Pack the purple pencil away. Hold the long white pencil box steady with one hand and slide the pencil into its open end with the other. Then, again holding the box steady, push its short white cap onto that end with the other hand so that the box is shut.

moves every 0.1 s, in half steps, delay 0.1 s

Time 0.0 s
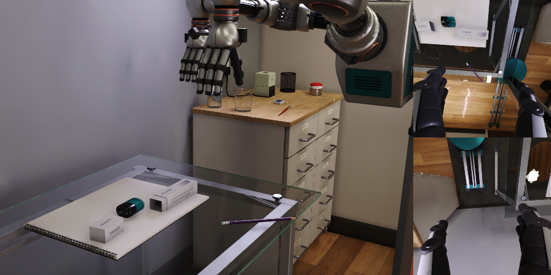C516 R497562654500600500448500415126t500425645i523574647m500574647r477574647e571516695 L513551539500600500552500585126t500576645i523426647m500426647r477426647e558495469

hold
B502500503
B506500511
B511500523
B517500534
B523499544
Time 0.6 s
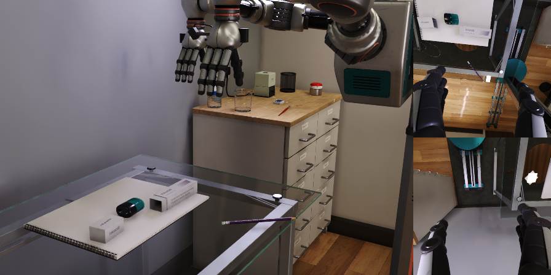C516 R491562649500600500452500412126t500425645i523574647m500574647r477574647e566516694 L514551535500600500548500588126t500576645i523426647m500426647r477426647e561495468

B528498553
B532496561
B535494568
B538493573
B540490575
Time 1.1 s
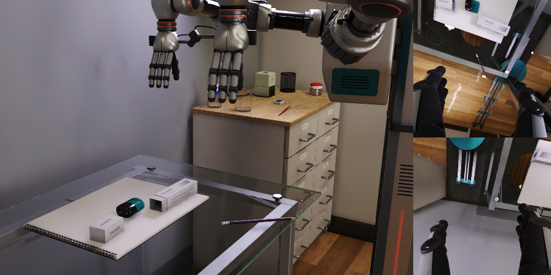C516 R467562620500600500476500403126t500425645i523574647m500574647r477574647e525516682 L518551516500600500524500597126t500576645i523426647m500426647r477426647e582495463

B540487576
B538485576
B536483575
B533483571
B529483565
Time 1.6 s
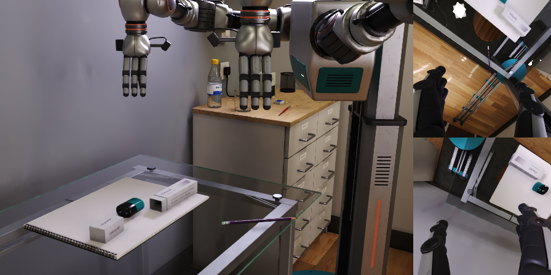C516 R452562591500600500502500400126t500425645i523574647m500574647r477574647e496516668 L528551503500600500498500600126t500576645i523426647m500426647r477426647e602495468

B524483558
B520484550
B516487540
B512490530
B507493519
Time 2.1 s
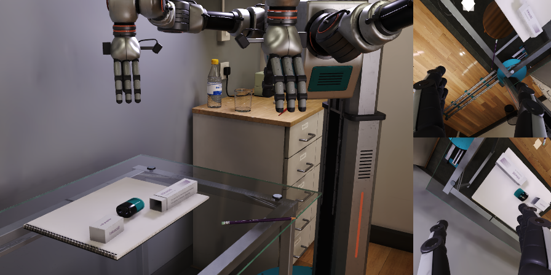C516 R449562569500600500523500403126t500425645i523574647m500574647r477574647e473516650 L541551499500600500477500597126t500576645i523426647m500426647r477426647e622495480

B503497508
hold
hold
hold
hold
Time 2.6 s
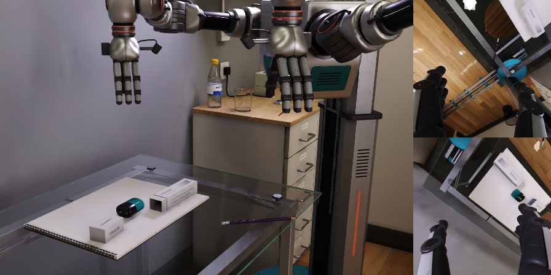C516 R449562567500600500524500403126t500425645i523574647m500574647r477574647e472516649 L542551498500600500476500597126t500576645i523426647m500426647r477426647e623495481

hold
Li500496498r500496498
Li500487494r500487494
Li500481490r500481490
Li500477485r500477485
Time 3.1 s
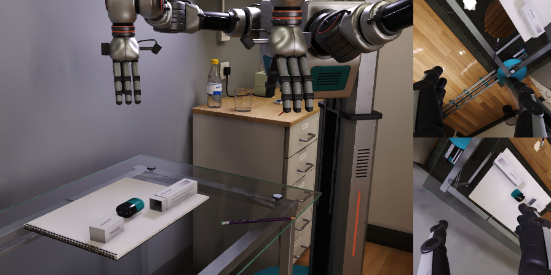C516 R449562567500600500524500403126t500425645i523574647m500574647r477574647e472516649 L542551498500600500476500597126t500576645i523418643m500426647r477418643e623495481

Li500482487r500482487
Li500489492r500489492
Li500495496r500495496
hold
Rt500502500i500498500m500498500r500498500 Lt500498500m500502500
R506506498500496500500t500507500i500492500m500492500r500492500 L497508502t500492500m500508500
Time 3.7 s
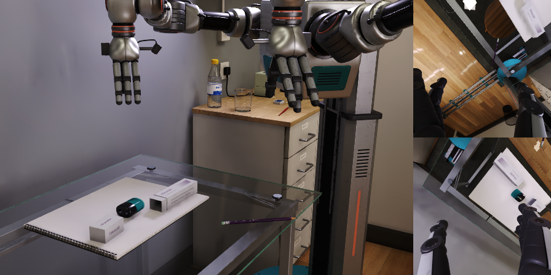C516 R449562567500600500524500403126t500425645i523573647m500573647r477573647e472516649 L542551498500600500476500597126t500575645i523397629m500426647r477397629e623495481

R515514497498492501500t500512500i500488500m500488500r500488500 L494520505t500488500m500512500
R528526494496486505500t500511500i500489500m500489500r500489500 L486540508500502500500t500489500m500511500
R539540492495480506500t500509499i500490499m500490499r500490499 L477560512t500491500m500511500
R553554488495474506500t500507499i500489499m500489499r500489499 L472578516500502500500t500493500m500511500
R564562486494470509500t500506500i500489500m500489500r500489500 L467590519t500494500m500511500
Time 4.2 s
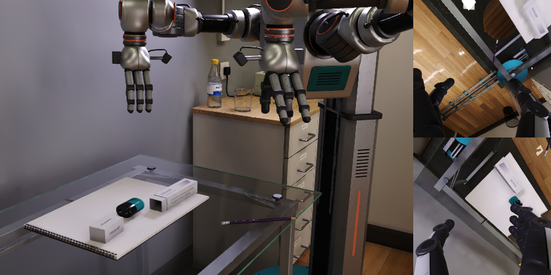C516 R458571565496600496539498408099t500439645i523556647m500556647r477556647e470522652 L537564501500600500477500597100t500561646i523397629m500444647r477397629e616502476

R567566486493466510500t500506500i500488500m500488500r500488500 L465596520500504500500t500494499m500511499
R567566486493466508500t500507500i500488500m500488500r500488500 L464598522t500493499m500511496
R568566485493466508500t500509500i500495500m500495500r500495500 L464596522498502501500t500492499m500512492
R568566485491466509500t500510500i500495500m500495500r500495500e503534498 L465596520498504501500t500492500m500513486
R568566485491466509500t500510500e505532496 L465596520t500491499m500512487
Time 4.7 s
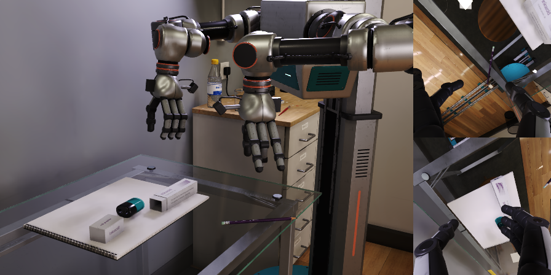C516 R477589561489599487567498426077t500449645i523543647m500543647r477543647e470532653 L527591507500600500480500598071t500552645i523397629m500463639r477397629e601527470

R567564486493466508500t500501500i500498500m500498500r500498500 L465596520500502500500t500491496m500511492
R559558489493470508500t500511499i500492499m500492499r500492499 L470584520t500490492m500510497
R547546490495476506500t500502499i500499500m500499500r500499500 L475570516500502503500t500491489m500506499
R532532494496482505500t500504499 L483548510t500489487m500506500
R522520496497488502500t500501500 L490528507498502501500t500489491m500505500
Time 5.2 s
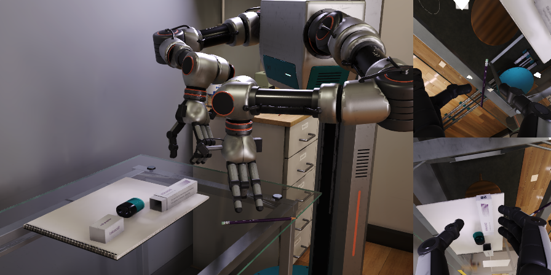C516 R491603557486597479584500445065t500456645i523539646m500539646r477539646e472540651 L520612512500600500482500598042t500536634i523397629m500476631r477397629e593547472

R512510499 L495512504t500491495
Ri500501500m500501500r500501500 L498504501500500500500t500493498
R500500500500500500500 Lt500494500
Lt500497500
R499500498t500502500i500498500m500498500r500498500 Lt500495499i500502501m500505498r500502501
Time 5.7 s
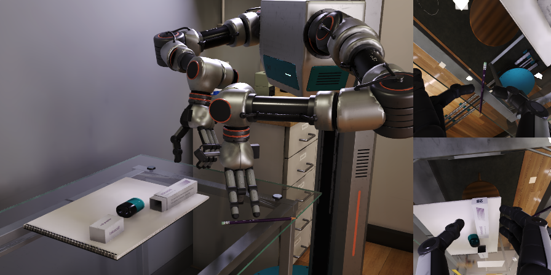C516 R493605557487597478585500447065t500457645i523540646m500540646r477540646e472541651 L519614512500600500482500598028t500526629i523397629m500480631r477397629e592549472

R494506495t500503500i500499500m500499500r500499500 L500506500t500497500i500501500m500503500r500500501
R491514491t500512499i500494500m500494500r500494500 L498518501t500495500i500499500m500502500r500499500
R487530485t500504500i500497500m500497500r500497500 L498536501
R481546477t500509499i500494500m500494500r500494500 L500550503t500497498i500500501m500506497r500501501
R483556477t500498500i500499500m500499500r500499500 L498556504t500493496i500505504m500514493r500505504
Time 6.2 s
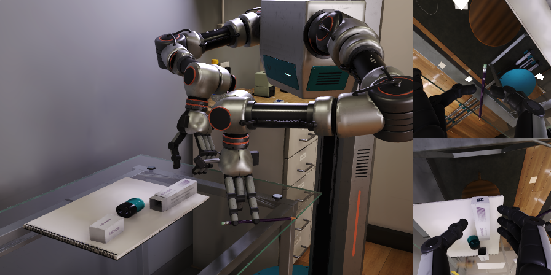C516 R490610554487597478585500447055t500464645i523536647m500536647r477536647e473543649 L519620512500600500482500598021t500521629i523397629m500483630r477397629e592551473

R488556484 L498554504t500501500i500501500m500499500r500499499
R493544490 L498542504t500500502i500499499m500494503r500496496
R496526495i500501500m500501500r500501500 L500526503t500501502r500495495
R499514498 L501512502m500496502
hold
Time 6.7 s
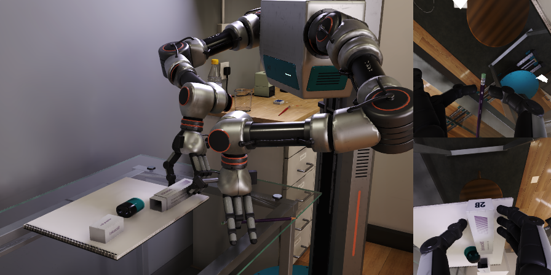C516 R488621551487597478585500447055t500463645i523535647m500535647r477535647e477550646 L519631513500600500482500598017t500519628i523397629m500484630r477400631e591557475

Lm500498501r500497497
hold
Rt500502500i500498500m500498500r500498500 Lt500498501m500501501
Rt500505500i500495500m500495500r500495500 Lt500496501m500504501
Lt500496501r500498498
Rt500505500i500495500m500495500r500495500 Lt500496501m500504501
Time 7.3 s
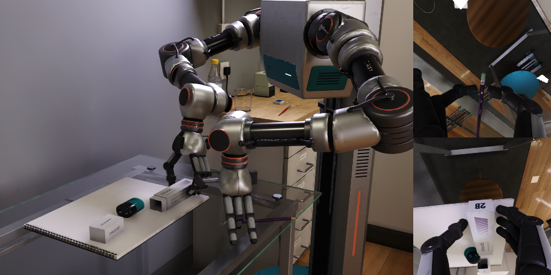C516 R487621551487597478585500447051t500465645i523533647m500533647r477533647e477550646 L519631513500600499482501598013t500516628i523397629m500486630r477400631e591557475

Rt500504500i500495500m500495500r500495500 Lm500504501
Rt500505500i500495500m500495500r500495500 Lt500497501m500504501
Ri500495500m500495500r500495500 Lm500504501
Rt500505500i500495500m500495500r500495500 Lt500497501m500504501
Rt500499500i500495500m500495500r500495500 Lt500497501m500504501
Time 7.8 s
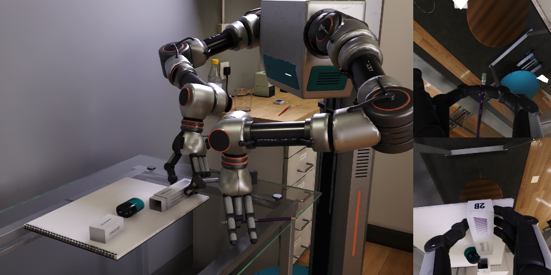C516 R487621551486597478585500447039t500470645i523526647m500526647r477526647e477550646 L519630513500600500483500598002t500512628i523397629m500492630r477400631e591557475

Rt500501500i500499500m500499500r500499500 Lt500501500m500501500
Rt500505499i500499499m500499499r500499499 L500508500t500500499i500504503m500503498r500500499
Rt500507498r500499499 Lt500499499i500506505r500503503
Rt500507498i500498499m500498499r500498499 Li500506505m500504499r500506505
Rt500506499 L500506500t500498500i500506505r500507505
Rr500497499 Li500506505r500508506
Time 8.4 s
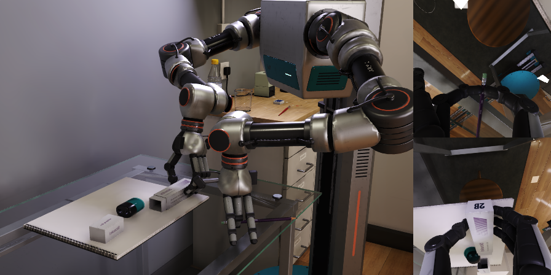C516 R487621551486597478585500447038t500471644i523526646m500526646r477526646e477550646 L519631513500600499482501598001t500512627i523400631m500493629r477400632e590557475

Rm500497500
Li500506505r500506505
hold
R499496498 L500504500
R499490498 L500500500i500506505r500508506
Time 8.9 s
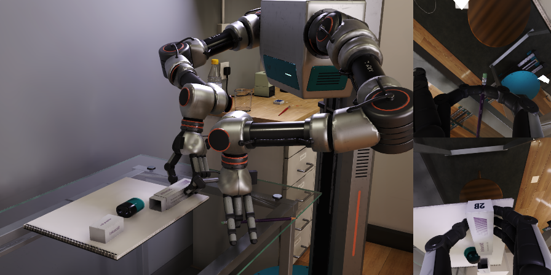C516 R487621551486597478585500447037t500471645i523526646m500526647r477526646e477550646 L519631513500600498482502598001t500512628i523401633m500493630r477401633e590557475

R500480500 L500494500
R500472500 L500490503t500497499i500507505m500504498
R502464499 L500486503
R500458500 L497480500r500505503
R500454500e492466499 L488470494i500504502r500504503
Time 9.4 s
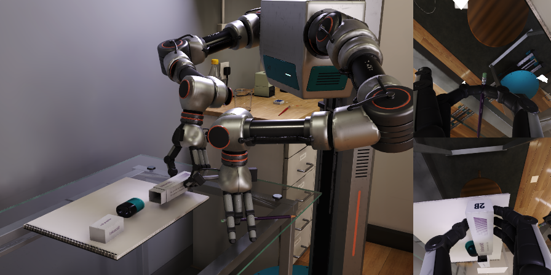C516 R488614551486597478585500447037t500471645i523526646m500526647r477526646e475546647 L519628513500600500482500598000t500511628i523409638m500493630r477408638e591555474

R500452500 L479460491i500504503r500504502
R500458500 L463448487500496500500i500505503r500503502
R500466500 L449442481500492500500r500501500
R497476500 L430452472500482500500i500501500r500502501
R498486501 L414470464500472500500i500501500
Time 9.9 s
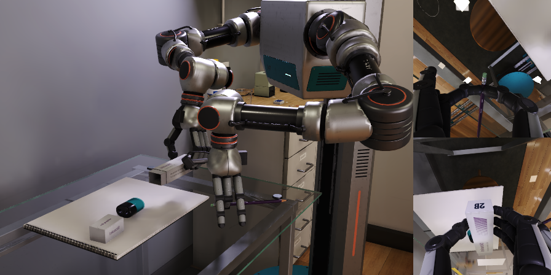C516 R488602551486597478585500447037t500471645i523526646m500526647r477526646e474539647 L509615509500600500478500597000t500511628i523415642m500493630r477413641e582557475

L407482461500468500500i500502501r500503502
L406484462500466500500
L404486464498464501500i500503501
L403486462498464501500
R500500500 L403486459498464501500
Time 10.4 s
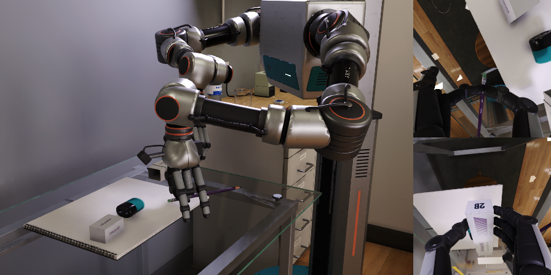C516 R487601551486597478585500447037t500471645i523526646m500526647r477526646e474539647 L485610500500600501451499587000t500511628i523417643m500493630r477416643e565562480

L403488459498462501500
L404488461497462502500
L406488462496466501500
L416488467496470501500
L431490474497474502500
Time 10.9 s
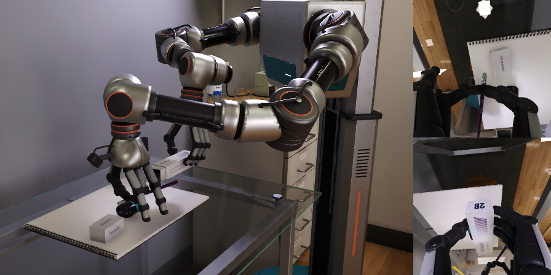C516 R487601551486597478585500447037t500471645i523526646m500526647r477526646e474539647 L459606490501600501424500565000t500511628i523418643m500493630r477416643e541559489

L453494480497480502500
L471496484498488501500
L486500491
L496500498498498501500
hold
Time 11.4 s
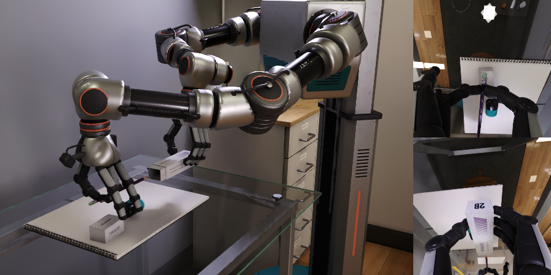C516 R487601551487597478585500447037t500471645i523526646m500526647r477526646e474539647 L447604485500600501415500553000t500511628i523418643m500493630r477416643e529553495

L500500500498500501500
hold
hold
L505502506
L511502515
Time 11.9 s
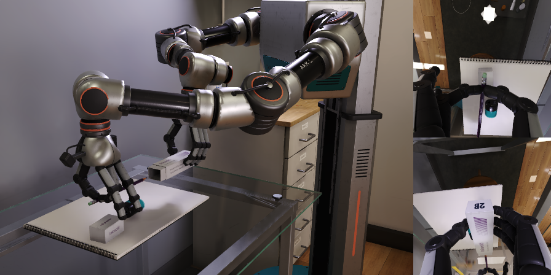C516 R487601551487597478585500447037t500471645i523526646m500526647r477526646e474539647 L447604485500600500415500553000t500511628i523418643m500493630r477416643e530554495

L516500525
L523498535502500499500
L528500542e524526495
L529502546502498499500
L529504550
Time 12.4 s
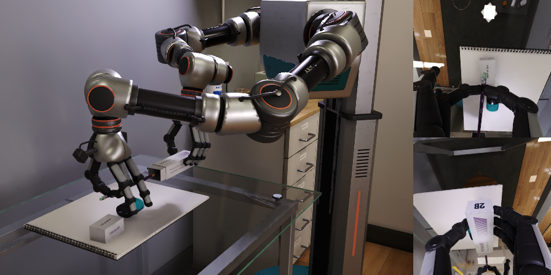C516 R487601551487597478585500447037t500471645i523526646m500526647r477526646e474539647 L452604493500600500415500553000t500511628i523418643m500493630r477416643e535558493

L533504555
L535504558e523510488
L536504560e522504486
L536504560e519506491
L534504560e516498491
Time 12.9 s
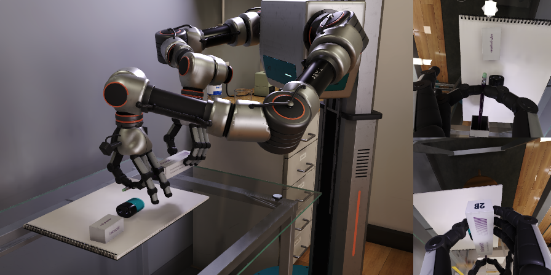C516 R487601551487597478585500447037t500471645i523526646m500526647r477526646e474539647 L462605508500600500414500552000t500511628i523418643m500493630r477416643e541563491

L531504552e511498492
L525504541
L517504530
Rm500496499r500498500 L511502519
hold
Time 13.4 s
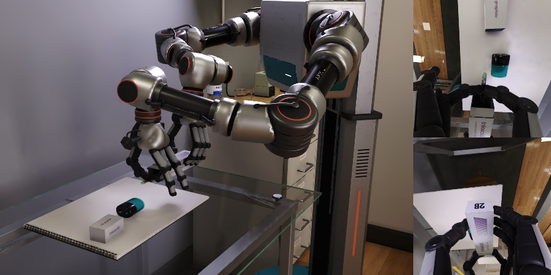C516 R487601551487597478585500447037t500471645i523526646m500526647r477526646e474539647 L470606522500600500414500552000t500511628i523418643m500493630r477416643e545564489

L501500502
hold
hold
Lt500499501m500503500r500500499
Lt500509510i500502501m500490510r500502500
Lt500534519i500505502m500465519r500505502
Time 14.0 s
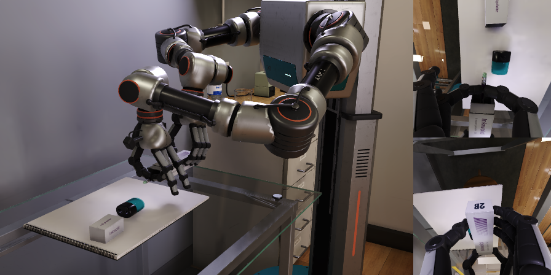C516 R487601551487597478585500447037t500471645i523526646m500526647r477526647e474539647 L470606522500600501414500552001t500512629i523418643m500493631r477417643e545564489

Lt500556517i500507504m500449518r500508504
Lt500552508i500506503m500446507r500508503
Lt500538499m500463498
hold
Lm500491497
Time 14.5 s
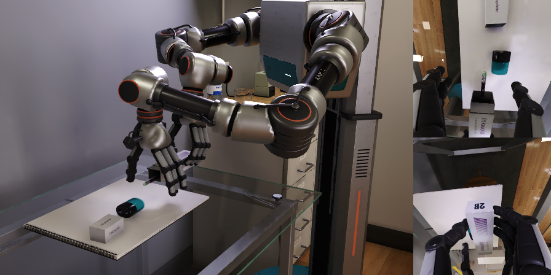C516 R487601551487597478585500447037t500471645i523526646m500526647r477526647e474539647 L470606522500600501414500552120t500570647i523425646m500432648r477426646e545564489

Lt500505498
L498498497t500497499i500506500m500504499r500506500
L494494492t500491499i500511500m500511500r500512500
L487486479t500489499i500512500m500512500r500513500
L480476465t500490499i500511500m500511500r500512500e491472491
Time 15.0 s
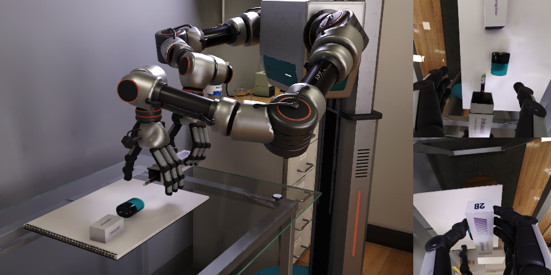C516 R487601551487597478585500447037t500471645i523526646m500526647r477526647e474539647 L469605521500600501415500552115t500568646i523434647m500435647r477435647e544564489

L469472451t500492500i500512500m500511500r500512500e485458489
L456472433502498499500t500494500i500512500m500511500r500513500
L447482425504494499500t500494500i500511500m500512500r500512500
L443500425504490499500t500494500i500512500m500512500r500511500
L445514431503490498500t500492500i500510500m500505500r500505500
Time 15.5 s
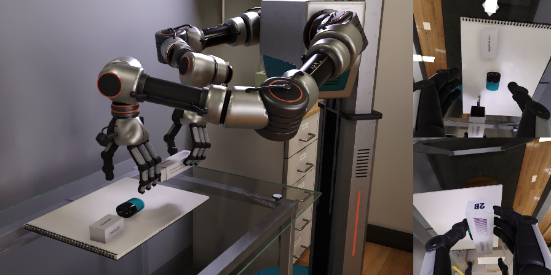C516 R487601551486597478585500447037t500471645i523526646m500526647r477526647e474539647 L458599504502600503413500549088t500558645i523451647m500452647r477453646e539555489

L452516441503490498500t500491500i500505500m500505500r500505500
L463514456502492499500t500490499i500503500m500504500
L476510471500494500500t500490499i500502500
L485506483t500499500i500503500m500502500r500503500
L495502494t500501500i500501500r500501500
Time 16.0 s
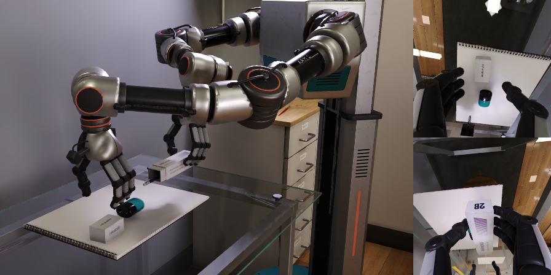C516 R487601551486597478585500447037t500471645i523526646m500526647r477526647e474539647 L447603491504600507410500543069t500546645i523459647m500459647r477459646e528550495

Lt500496500
Lt500496500i500501500m500502500r500501500
Lt500499500i500499500m500501500r500499500
L500504500t500495500i500504500m500505500r500504500
L501514502t500495500m500504500
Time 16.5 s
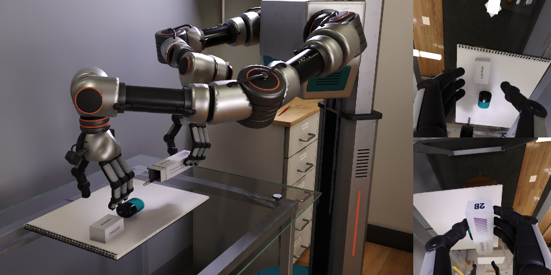C516 R487601551487597478585500447037t500471645i523526646m500526647r477526647e474539647 L447603491503600506410500543066t500544645i523460647m500461647r477460646e528550495

L500528503i500504500
L501546504501498502500t500499500i500501500m500501500r500501500
L502558503t500496500i500502500m500503500r500502500
L502562503500498500500t500498500i500501500m500501500r500501500
L501552504t500498500m500501500
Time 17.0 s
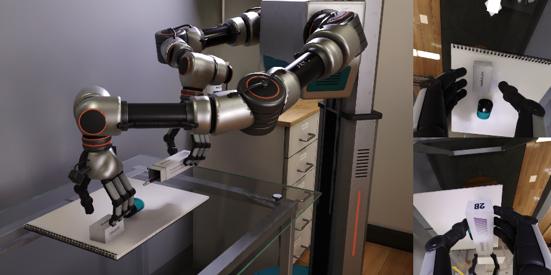C516 R487601551487597478585500447037t500471645i523526646m500526647r477526647e474539647 L448614492503600507409500542057t500539645i523463647m500464647r477464647e529554496

L501536504t500499500m500499500
L501520502
hold
L500502500
hold
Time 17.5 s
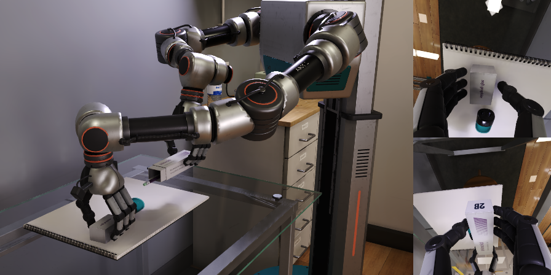C516 R487601551487597478585500447037t500471645i523526646m500526647r477526647e474539647 L448621493503600506409500541056t500538645i523464647m500464647r477464647e529558498

hold
Rt500510498i500495500m500494498r500495499 Lt500495500i500505500m500505500r500505500
Rt500517495i500492499m500490497r500491498
Rt500522493i500489498m500488496r500488497 Lt500495500i500505500m500505500r500505500
Lt500495500i500505500m500505500r500505500
Ri500489497m500487496r500488497 Lt500495500i500506500m500506500r500505500
Lt500495500i500506500m500506500r500505500
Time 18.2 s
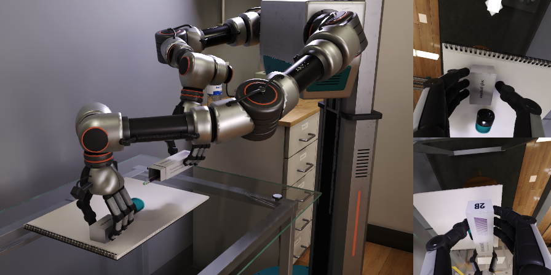C516 R487601551487597478585500447035t500472645i523525647m500525646r477525647e474539647 L448621493503600506409500541045t500533645i523470647m500470647r477470647e529558498

Lt500494500i500506500m500506500r500505500
Lt500494500i500506500m500506500r500505500
Lt500499500i500501500m500501500r500501500
Lt500491498i500504499m500504499r500503499
Lt500483494i500508497m500508497r500507498
Lt500476491i500512496m500512496r500511497
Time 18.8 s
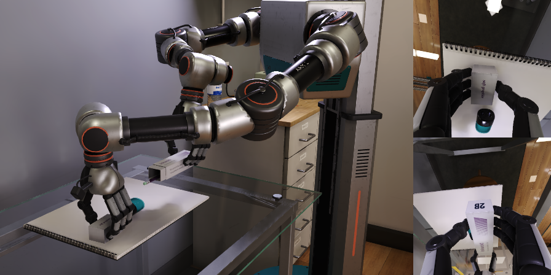C516 R487601551487597478585500447035t500472645i523525647m500525646r477525647e474539647 L448621493503600506409500541036t500529645i523475647m500475647r477475647e529558498

Lt500478492
Lt500478493i500513497m500513497r500512497
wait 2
L500492500
L500482500
L502464499
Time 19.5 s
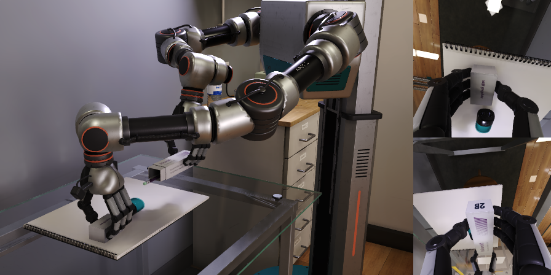C516 R487601551487597478585500447035t500472645i523525647m500525646r477525647e474539647 L448621493503600506409500541035t500528645i523475647m500475647r477475647e529557498

L504448502
L516442515508498497500
L533446528514498492500
L547462537519498489500
L553480548519498489500
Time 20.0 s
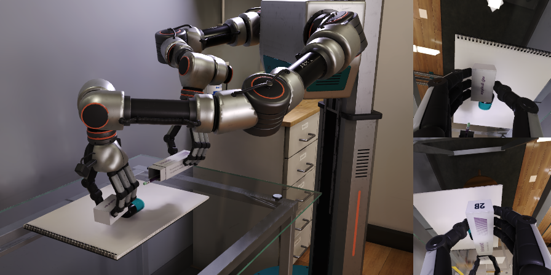C516 R487601551487597478585500447035t500472645i523525647m500525646r477525647e474539647 L453606497506599513408500540035t500528645i523475647m500475647r477475647e533554492

L548492552514498492500e532526489
L540496548509500496500e527526493
L533498545
L527500540
L518500529
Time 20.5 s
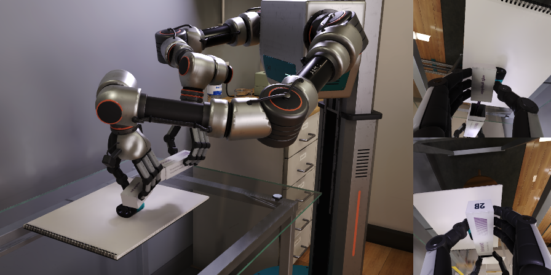C516 R487601551487597478585500447035t500472645i523525647m500525646r477525647e474539647 L464604509510597521408501540035t500528645i523475647m500475647r477475647e540559490

L513500518e508498494
L507500510e504490492
Le501490494
hold
L500500500
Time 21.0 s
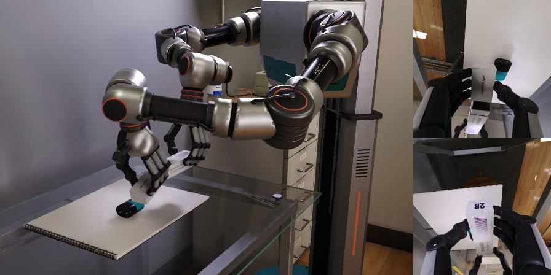C516 R487601551487597478585500447035t500472645i523525647m500525646r477525647e474539647 L467604514511597521408501540035t500528645i523475647m500475647r477475647e542559488

hold
hold
L500498500497500500500
L500496500496500501500
L500494503493500500500
L501492502491500501500
